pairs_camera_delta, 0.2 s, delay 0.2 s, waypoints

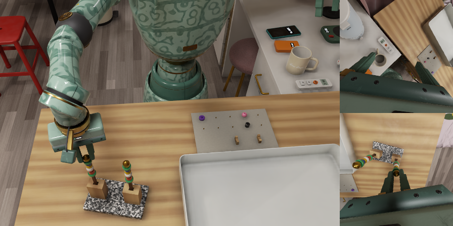R -201 102 755, -2 63 77, -95 22 -21, 17. L 527 -345 1057, 10 90 42, -74 35 -57, 110. Base. Camera 874, 0 -64 -77

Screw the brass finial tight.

R: position x=+0 y=+1 z=+0 rotation rx=-1.0 ry=+31.3 rz=+37.9 grip=-3 | L: position x=+0 y=+0 z=+0 | base forward=+0 left=+1 turn_left=+0.1
